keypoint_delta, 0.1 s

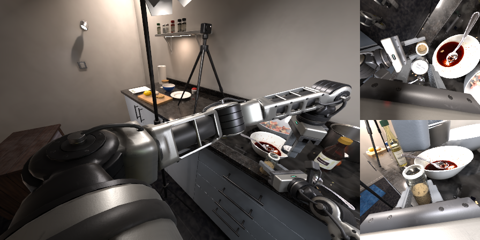R 371 425 330, -5 31 95, 100 1 5, 39. L 400 320 314, 0 100 -1, 43 1 90, 43. Base. Head 55 32. Camera 474, 0 53 85, 100 0 0

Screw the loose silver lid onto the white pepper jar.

R500500500507500500495500500 L500500500497500495502500505 B500500500
